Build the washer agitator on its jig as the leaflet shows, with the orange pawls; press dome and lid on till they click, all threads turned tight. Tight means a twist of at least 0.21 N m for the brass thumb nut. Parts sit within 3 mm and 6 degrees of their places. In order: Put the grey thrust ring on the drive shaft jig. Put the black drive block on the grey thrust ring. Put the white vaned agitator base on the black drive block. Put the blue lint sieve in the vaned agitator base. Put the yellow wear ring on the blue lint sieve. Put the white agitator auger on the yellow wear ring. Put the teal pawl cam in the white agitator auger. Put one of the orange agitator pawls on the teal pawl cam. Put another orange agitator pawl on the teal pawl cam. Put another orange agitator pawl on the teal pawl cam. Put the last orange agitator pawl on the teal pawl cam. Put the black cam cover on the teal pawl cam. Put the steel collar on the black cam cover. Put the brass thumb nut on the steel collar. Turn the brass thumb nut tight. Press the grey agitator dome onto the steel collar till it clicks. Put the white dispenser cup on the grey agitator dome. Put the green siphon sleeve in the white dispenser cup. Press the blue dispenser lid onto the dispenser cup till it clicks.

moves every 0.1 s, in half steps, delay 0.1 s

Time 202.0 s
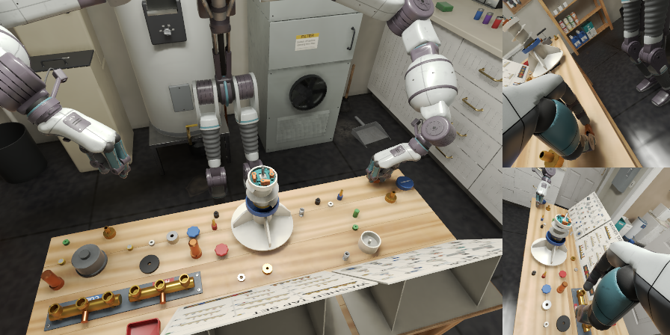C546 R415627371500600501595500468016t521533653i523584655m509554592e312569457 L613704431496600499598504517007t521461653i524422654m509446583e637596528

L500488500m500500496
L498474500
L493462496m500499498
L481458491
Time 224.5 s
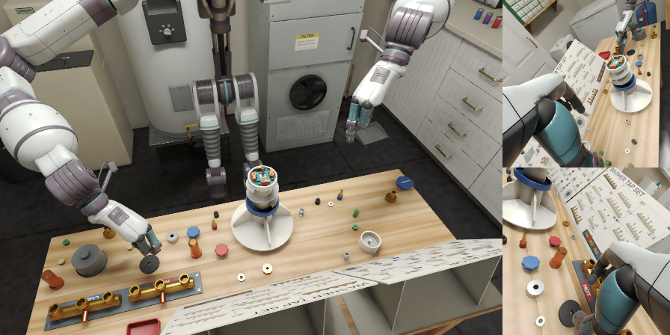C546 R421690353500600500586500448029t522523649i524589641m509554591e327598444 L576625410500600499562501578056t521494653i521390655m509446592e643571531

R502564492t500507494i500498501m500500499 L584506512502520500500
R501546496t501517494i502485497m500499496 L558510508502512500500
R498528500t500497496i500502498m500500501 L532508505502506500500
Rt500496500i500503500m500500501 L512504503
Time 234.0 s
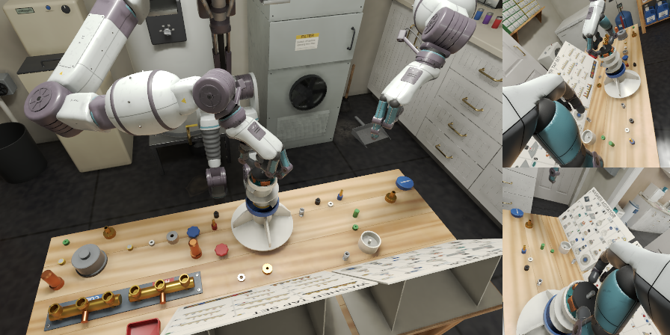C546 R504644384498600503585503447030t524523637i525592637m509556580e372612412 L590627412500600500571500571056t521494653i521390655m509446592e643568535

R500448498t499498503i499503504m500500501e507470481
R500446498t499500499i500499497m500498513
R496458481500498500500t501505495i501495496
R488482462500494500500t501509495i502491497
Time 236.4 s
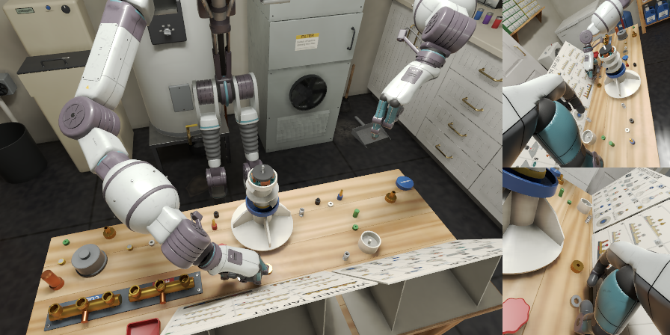C546 R490704339500600500600500497014t524533633i526583635m509554593e388624413 L590627412500600500571500571056t521494653i521390655m509446592e643568535

R498500500
R495502503
R495502505
R492504506
R492504506
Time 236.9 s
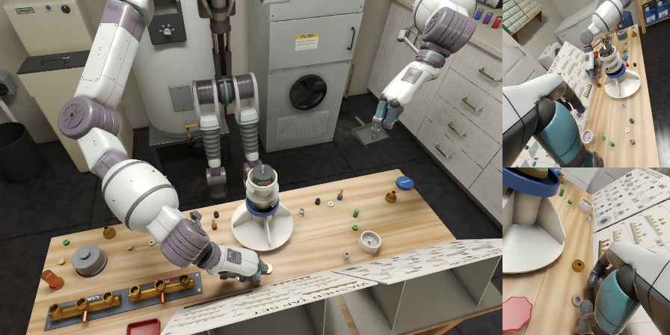C546 R489704339500600500600500497014t524533633i526583635m509554593e386624414 L590627412500600500571500571056t521494653i521390655m509446592e643568535

R495506505
R497508503
R498510501
R500510500
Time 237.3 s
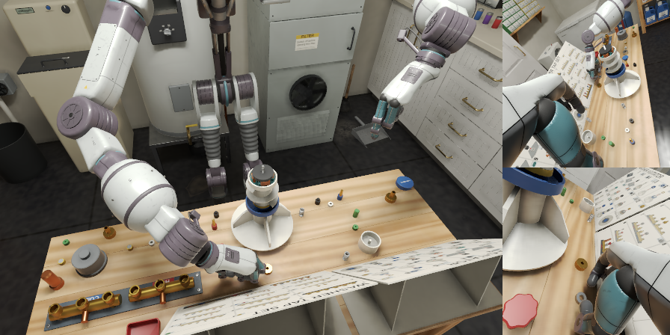C546 R488705340500600500600500497014t524533633i526583635m509554593e386624414 L590627412500600500571500571056t521494653i521390655m509446592e643568535

R500510500
R500510500
R500512500
R500510500
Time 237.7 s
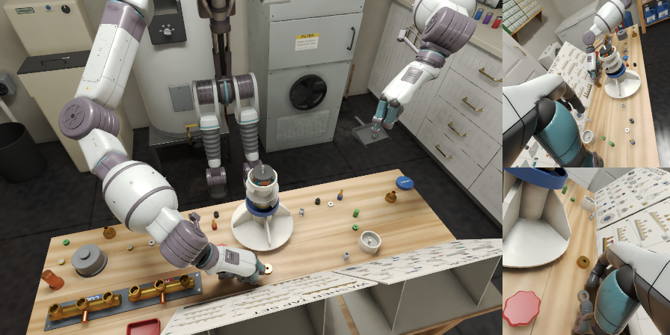C546 R488708340500600500600500497014t524533633i526583635m509554593e386625415 L590627412500600500571500571056t521494653i521390655m509446592e643568535

R500512500
R500512500
R500510500
R500510500
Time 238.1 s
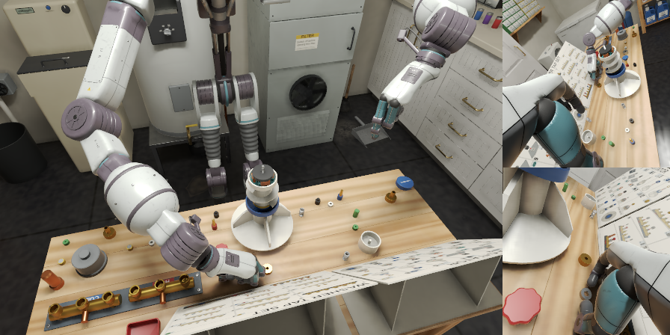C546 R488710340500600500600500497014t524533633i526583635m509554593e388627415 L590627412500600500571500571056t521494653i521390655m509446592e643568535

R500510500
R500512502
R500500500
Ri499501501
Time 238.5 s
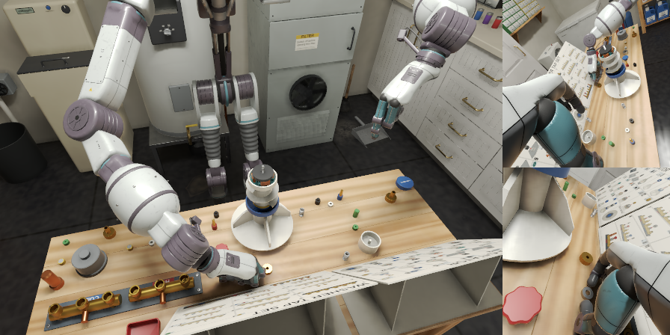C546 R488711340500600500600500497014t524534633i526582634m509554593e388627415 L590627412500600500571500571056t521494653i521390655m509446592e643568535

hold
hold
R498500500i500501501
hold
Ri500501501
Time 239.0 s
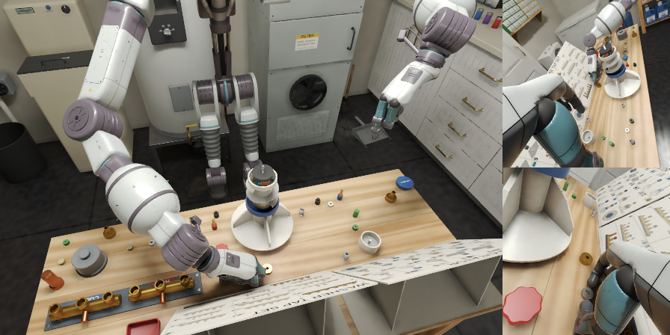C546 R488711340500600500600500497015t524533633i526583635m509554593e388627415 L590627412500600500571500571056t521494653i521390655m509446592e643568535

R500498500
R500494500t500502500i500498501
Rt500505500i501495500
Ri501494499
Ri501494499
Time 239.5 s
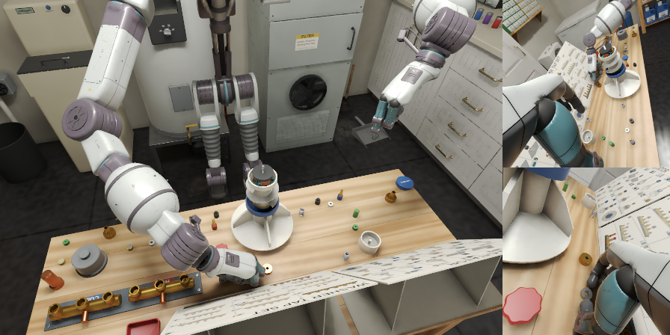C546 R488710340500600500600500497012t524535633i526581636m509554593e387627415 L590627412500600500571500571056t521494653i521390655m509446592e643568535

Ri500495500
Ri500495500
Rt499501500i500495500
Rt500499500i500499500
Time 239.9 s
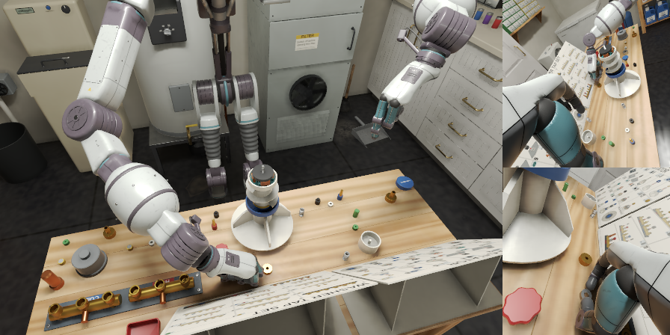C546 R488710340500600500600500497006t524538633i527574636m509554593e388627415 L590627412500600500571500571056t521494653i521390655m509446592e643568535

Rt500502499i500498499m500500498
Rm500500496
Rt501505499i501496499
Rm500500496
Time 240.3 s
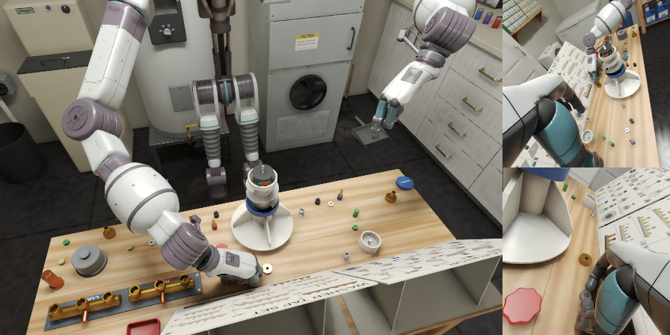C546 R488710340500600500600500497005t524538633i527573635m509554590e387627415 L590627412500600500571500571056t521494653i521390655m509446592e643568535

Rt501506498i501495498m500500496
Rm500500496
Rt501507497i501494497m500500496
hold
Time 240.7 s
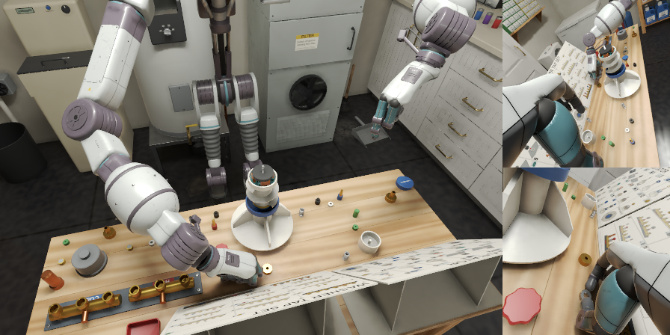C546 R488710340500600500600500497005t524538634i527573636m509554586e387626415 L590627412500600500571500571056t521494653i521390655m509446592e643568535

Rt501508497i501493497m500500496
hold
hold
R500488502m500501497
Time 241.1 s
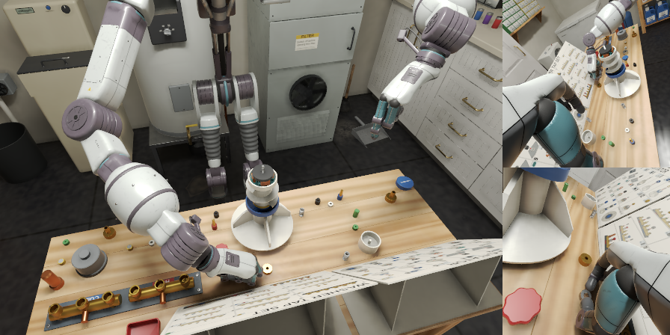C546 R488710340500600500600500497005t524538634i527573636m509554581e387627415 L590627412500600500571500571056t521494653i521390655m509446592e643568535

R500474502
R500460500
R500454500500502500500
R501436502500504500500
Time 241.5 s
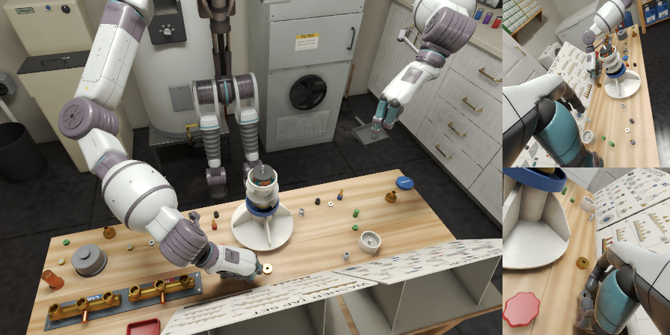C546 R488704340500600500600500497005t525539634i527573636m509555579e384624414 L590627412500600500571500571056t521494653i521390655m509446592e643568535

R503416505500504500500
R504400511500506500500e464460487
R504398517502508500500e464458487
R509394523502508500500
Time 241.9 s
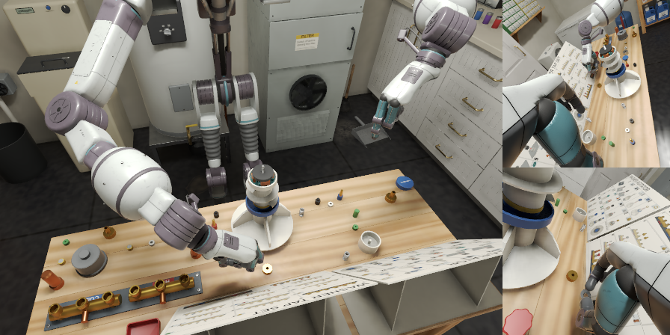C546 R488688342499600499600501493005t525539634i527573636m509555579e379619413 L590627412500600500571500571056t521494653i521390655m509446592e643568535

R512396528502508500500
R512398534500510500500
R515402539502510500500
R518404545502510499500
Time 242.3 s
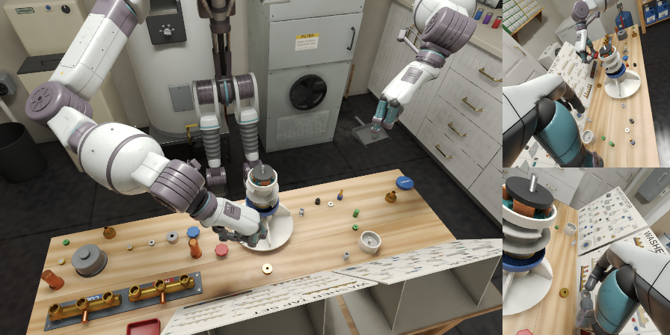C546 R491663348499600499599501485005t525539634i527573636m509555579e371610411 L590627412500600500571500571056t521494653i521390655m509446592e643568535

R522406553502508499500e484466490
R523412559502508500500
R526414562502510500500
R528424571502510500500
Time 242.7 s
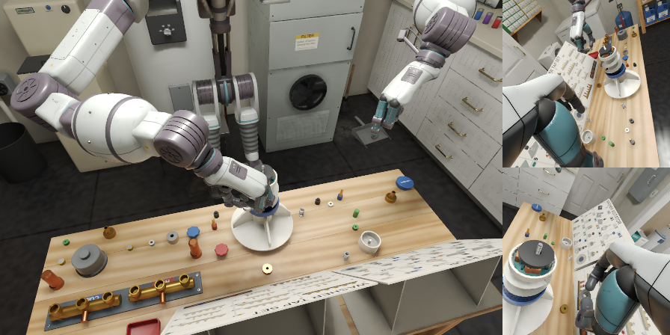C546 R496643360499600499598500478005t525539634i527573636m509555579e369603409 L590627412500600500571500571056t521494653i521390655m509446592e643568535

R531432575500508500500
R532442580500506500500
R532456580502504500500
R526488562502504500500
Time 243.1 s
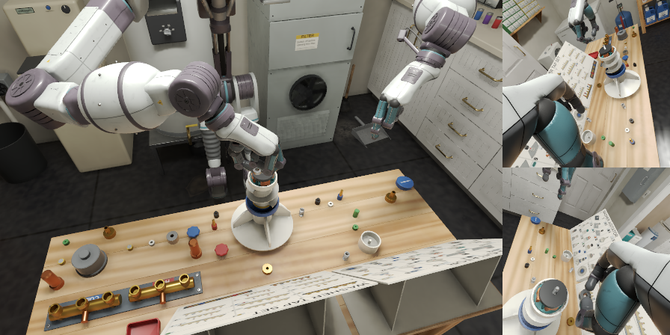C546 R502630376500600499596500472005t525539634i527573636m509555579e371601407 L590627412500600500571500571056t521494653i521390655m509446592e643568535

R515520539
R508536518
R501534504
R500520498
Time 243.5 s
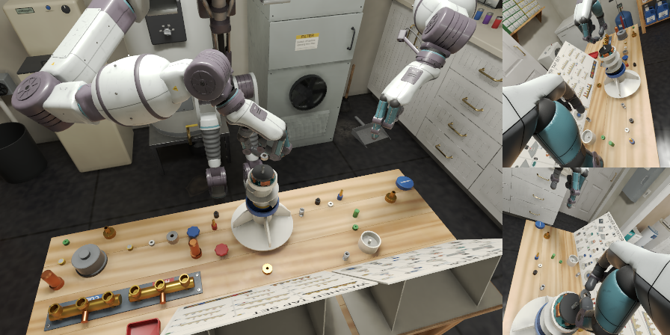C546 R506633383499600500596501471005t525539634i527573636m509555579e372605408 L590627412500600500571500571056t521494653i521390655m509446592e643568535

hold
hold
R500500500
R498502500
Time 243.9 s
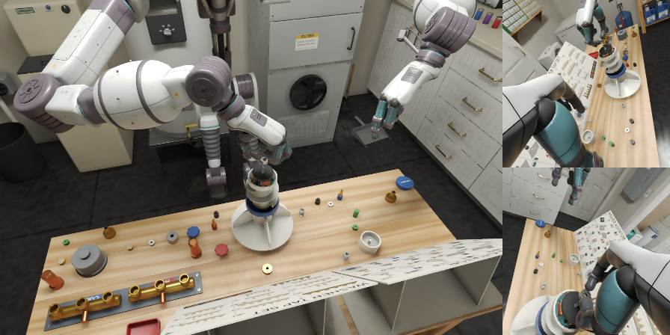C546 R506635383499600500596501471005t525539634i527573636m509555579e372605408 L590627412500600500571500571056t521494653i521390655m509446592e643568535

R494510499499500498500
R493516496499500496500
R495520497499500496500
R496518499
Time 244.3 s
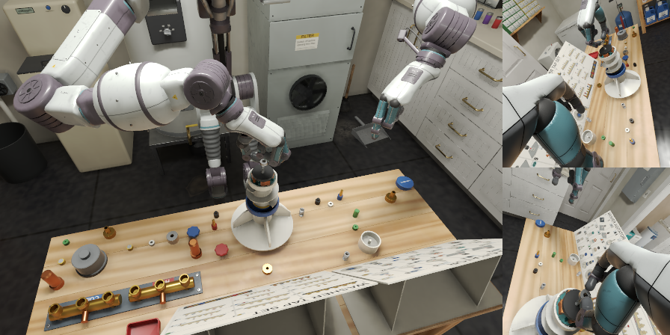C546 R505637383501600499596499471005t525539634i527573636m509555579e370607410 L590627412500600500571500571056t521494653i521390655m509446592e643568535

R500518500
R500516500
R500516500
R500516500
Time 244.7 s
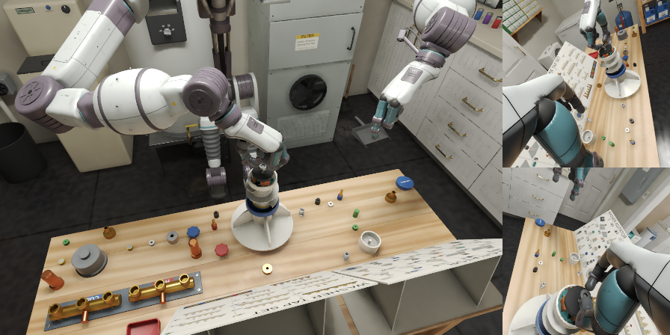C546 R505640383502600499596498471005t525539634i527573636m509555579e369608411 L590627412500600500571500571056t521494653i521390655m509446592e643568535

R500516500
R500514500
R500508500
hold
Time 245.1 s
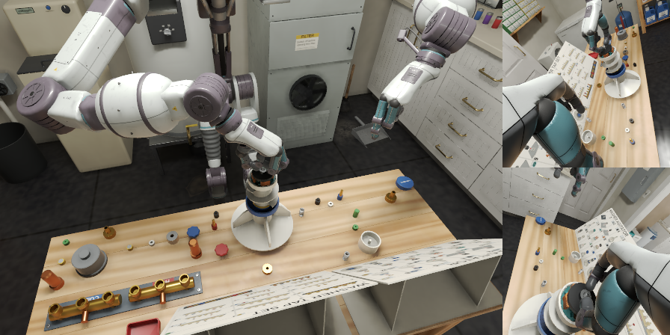C546 R505644382502600499596498471005t525539634i527574636m509555579e369610412 L590627412500600500571500571056t521494653i521390655m509446592e643568535

hold
Rt500504498i501496498
Rt500500501i500499500
R500502500t500499500i500501500
hold
Rt500498500i500502500
Rt500498500i500502500
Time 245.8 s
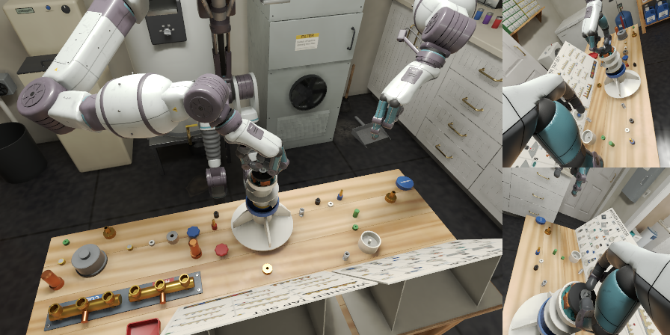C546 R505644383502600499596498471007t525537634i527575636m509555579e369610412 L590627412500600500571500571056t521494653i521390655m509446592e643568535

Rt500496500i499504500
Rt500498500i499504500m500499503
Rt499500500m500500507
Rt500502500m500500507
R500490500i500500499m500500508
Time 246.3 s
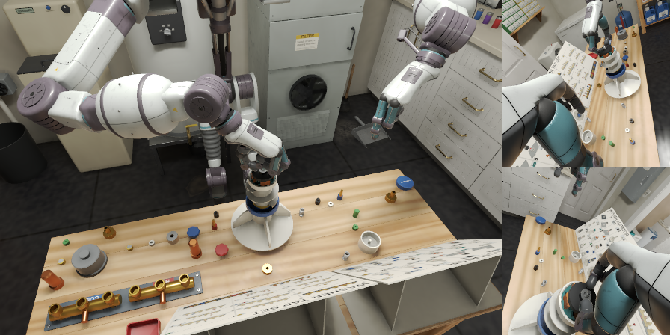C546 R505644382502600499596498471011t524536634i526579636m509555583e369610412 L590627412500600500571500571056t521494653i521390655m509446592e643568535

R500474500m500500507
R498458500t500501500m500499506
R498448501e499472485
R499444496t500497500i500504500m500500502
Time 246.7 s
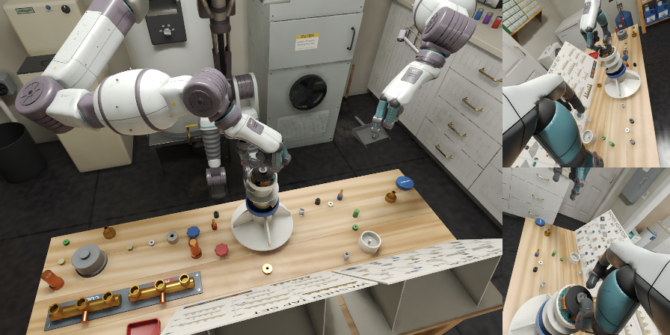C546 R504638383502600499596498471009t525537634i526579635m509554592e369606410 L590627412500600500571500571056t521494653i521390655m509446592e643568535

R501442488t500493500i499507500
R504466464t500491501i499508500
R508504434t500494500
R510542416
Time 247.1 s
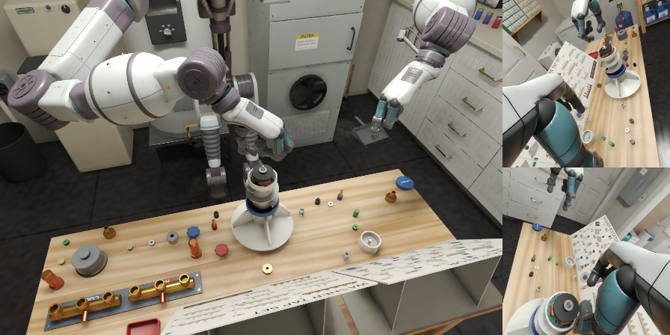C546 R505628379502600499596498471018t525531634i525585635m509554593e370602408 L590627412500600500571500571056t521494653i521390655m509446592e643568535

R509562418
R509574428
R507582438
R509590447498500501500e524524504
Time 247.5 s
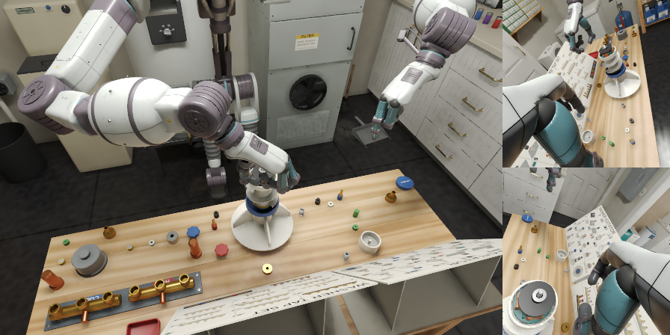C546 R507642361502600500596498471022t524529634i525587635m509555593e377607407 L590627412500600500571500571056t521494653i521390655m509446592e643568535

R507596452
R506596458
R504604468500502500500
R502604474
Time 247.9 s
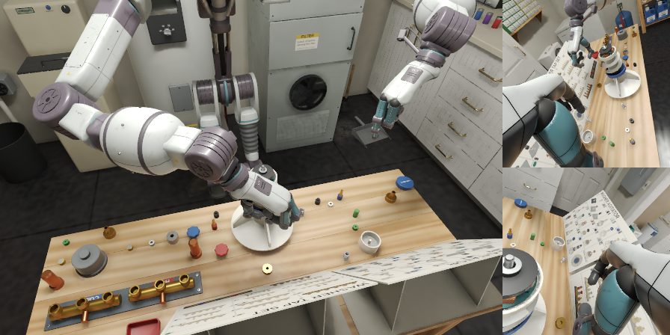C546 R508660352501600500596499471022t525529634i525587635m509555593e381612408 L590627412500600500571500571056t521494653i521390655m509446592e643568535

R503604478
R502604484498500501500e521532513
R502604490e523532514
R502598492e521532515
